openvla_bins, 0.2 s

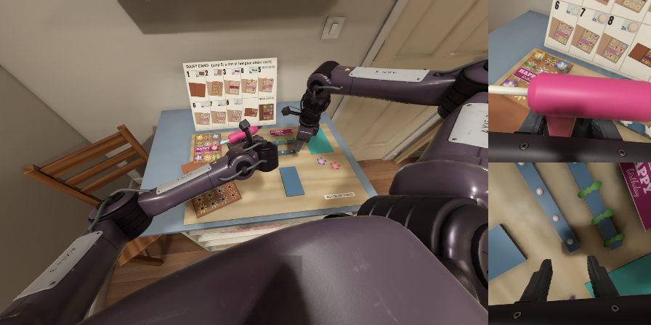R 231 -78 691, 0 57 82, 31 -78 54, 44. L -30 -74 621, -42 -28 86, 86 -41 29, 47. Base. Head -23 55. Camera 600, 0 -57 -82

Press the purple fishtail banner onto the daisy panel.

126 125 131 128 111 104 111 102 135 121 128 129 130 107 128 128 128 128 128
